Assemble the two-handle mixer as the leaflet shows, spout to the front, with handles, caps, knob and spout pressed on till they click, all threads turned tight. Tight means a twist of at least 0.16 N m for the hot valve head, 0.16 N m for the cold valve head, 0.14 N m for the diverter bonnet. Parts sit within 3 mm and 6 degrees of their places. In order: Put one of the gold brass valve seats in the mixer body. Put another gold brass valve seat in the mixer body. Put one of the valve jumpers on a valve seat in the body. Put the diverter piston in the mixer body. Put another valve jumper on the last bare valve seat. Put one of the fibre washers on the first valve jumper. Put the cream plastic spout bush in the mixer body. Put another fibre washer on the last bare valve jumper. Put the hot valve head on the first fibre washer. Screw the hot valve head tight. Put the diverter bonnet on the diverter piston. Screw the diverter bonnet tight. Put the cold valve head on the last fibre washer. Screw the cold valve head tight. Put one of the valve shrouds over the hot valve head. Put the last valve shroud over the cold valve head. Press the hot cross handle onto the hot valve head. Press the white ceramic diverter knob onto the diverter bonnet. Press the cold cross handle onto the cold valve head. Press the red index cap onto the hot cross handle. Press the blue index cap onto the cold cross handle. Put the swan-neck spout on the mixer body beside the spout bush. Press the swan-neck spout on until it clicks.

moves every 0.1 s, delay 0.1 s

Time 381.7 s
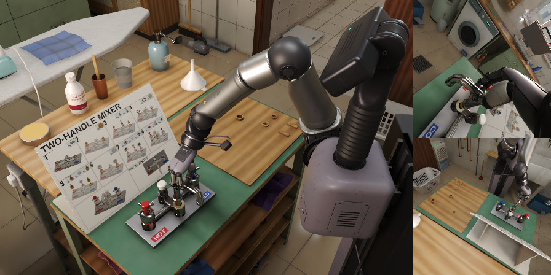C542 R488705433501600500433501425012t510526604i521550605m504552605r492536547e548607434

hold
hold
hold
Rt506527489i497486494
hold
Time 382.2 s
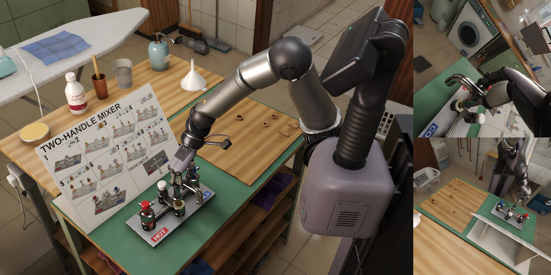C542 R488704433501600500433501425012t510526604i521550605m504552605r492536547e548607434

hold
R501499499500503500500
R500500498501508500500e504498499
R500500497501509500500e506497503
hold
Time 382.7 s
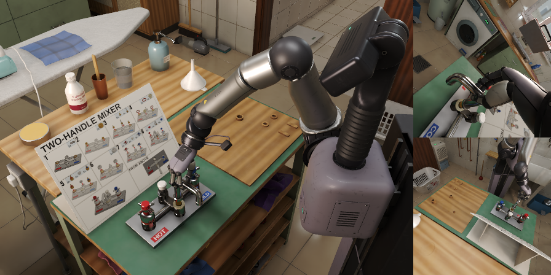C542 R488704433501600500431501427012t511526604i520550605m504551605r492536547e549607434

R500500498500504500500e502498510
R500501499e500498508
Re499499506
R501502499
hold
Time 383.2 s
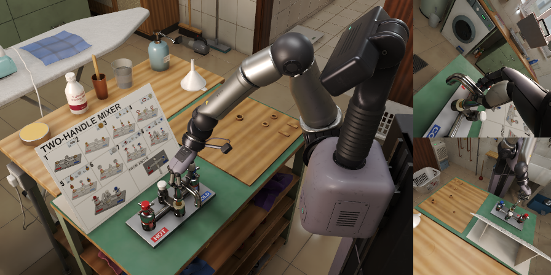C542 R488705433501600500427501432012t511526604i520550605m504551605r492536547e550606436

R501501499
R501502499
R501504499t505528488i497485493
R501506499
R500506499
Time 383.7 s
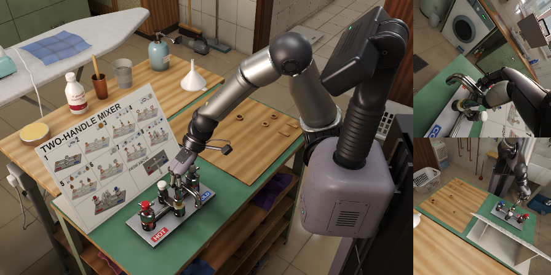C542 R488706433501600500427501432012t511526604i520550605m504551605r492536547e549606437

R500506500
R500507500
R501507500
R501506499
hold
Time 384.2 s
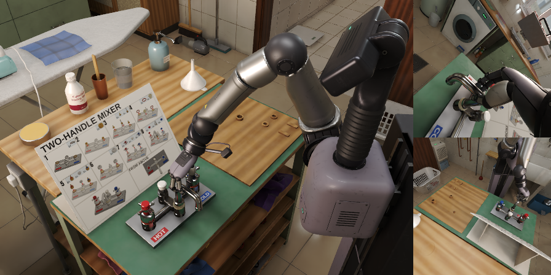C542 R488709433501600500427501432012t511526604i521550605m504551605r492536547e547607439

hold
hold
hold
Rt503515495i498492497m500493497
Rt499500500i500499500m500499500
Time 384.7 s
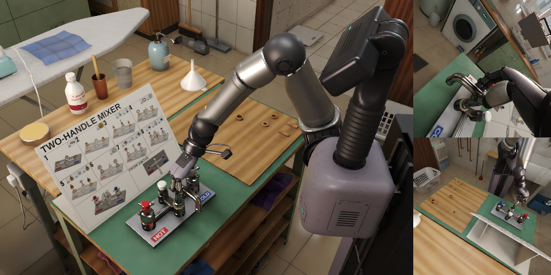C542 R488710433501600500427501432012t511526604i521550605m504551605r492536547e546607439

R500499499t500498500i500501500m500501500
Rt500498500i500503500m500503500
Rt500499500i500503500m500503500
hold
Rt500499500i500502500r500499502
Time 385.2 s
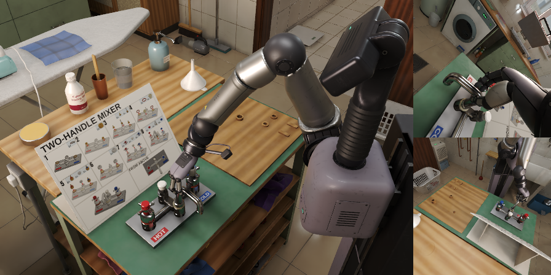C542 R488710433501600500427501432018t511522605i521553605m504554605r492536547e546607439

Rt501500500m501501500r500499504
R500497500t501494500i499509500m501508500r500499505
R500493500t501491500i499511500m501511500r500499505
R500489500r500499504
R501487499i500505500r500499503
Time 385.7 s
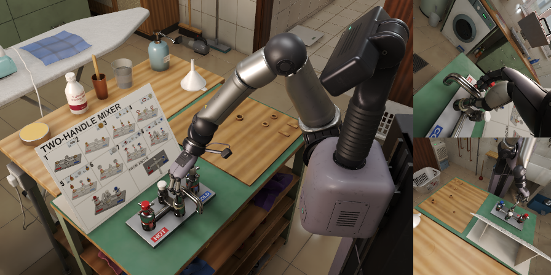C542 R488709433501600500427501432030t512518605i520560605m505561605r492535552e547607439

R503488502500499500500r500500502
R506491508500497501500
R509495514500494501500r500500501
R511498518500493501500
R510500516500494500500
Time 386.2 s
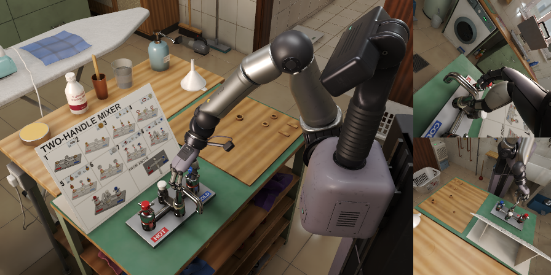C542 R490705435500600500429500430040t512513605i520565605m505566605r492534555e550605438

R506500510500496500500
hold
hold
hold
R501502499500501500500
R501505499500502500500
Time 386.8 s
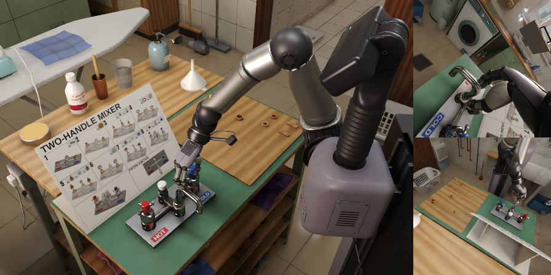C542 R492705439500600500433500426040t512513605i520565605m505566605r492534555e550605441

R500507499
R498506500
R497505501
R497506503
R497508503
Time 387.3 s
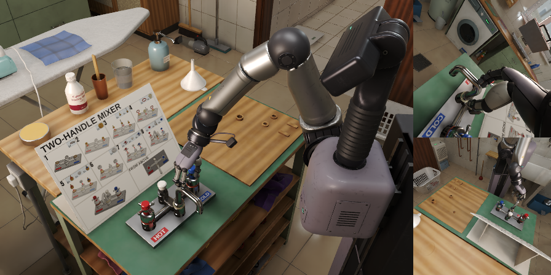C542 R492707439500600500432500427040t512513605i520565605m505566605r492534555e549606442

R497510503i499501500
R497510503
Ri499501501
R498505502i499502501
R499500502
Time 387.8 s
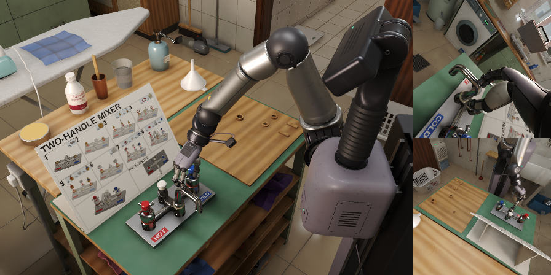C542 R491707439499600498432498427039t512513605i520564604m505566605r492534555e547606444

R499494501
R499488500i499502501
R499488499i500502501
Ri501500500
R501495499i501499500
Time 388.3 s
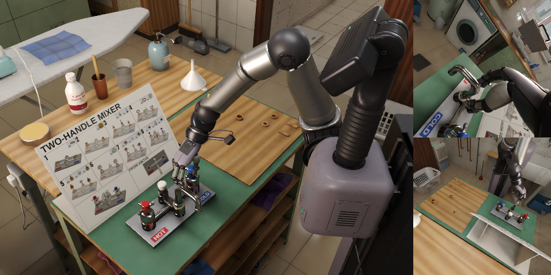C542 R491705440500600500431500427041t512513605i519567606m505566605r492534555e549606441

hold
hold
hold
R499486502e509497497
R497472507t500496500i500503500m500504500e514495493
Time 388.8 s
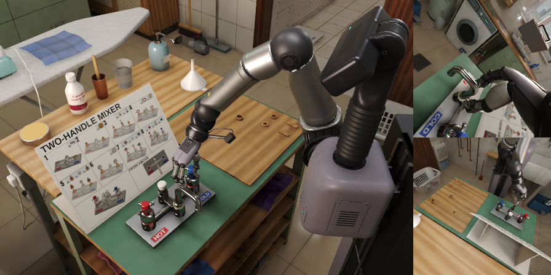C542 R491704440500600500431500427040t512513605i520566606m505566605r492534555e550605441

R491462521t500495500i500505500m500505500e513495496
R486460537e505497504
R487467552e498500516
R492475562e495502526
R504485566e497502532
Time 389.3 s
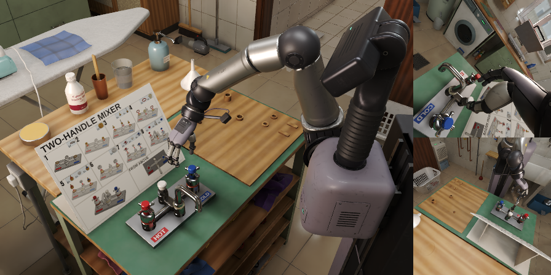C542 R487692450500600500431500427049t512509605i520571606m505570605r492534555e553604441

R515492565
R521499554e499502524
R521503540e497503513
R515504523e496502505
R508502511
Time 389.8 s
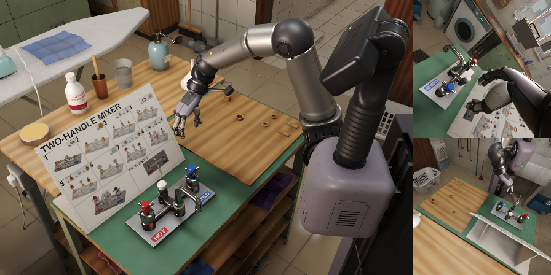C542 R492688473500600499431500427050t512508605i520571606m505570605r492534555e552605452

hold
hold
hold
hold
hold
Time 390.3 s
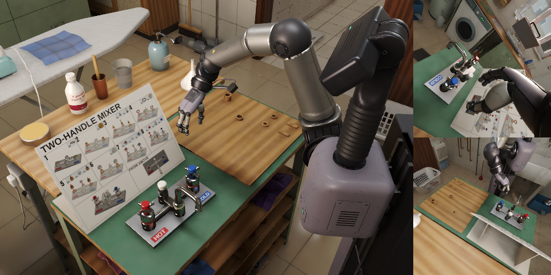C542 R494689476500600500431500427050t512508605i520571606m505570605r492534555e552605452

hold
hold
hold
hold
hold
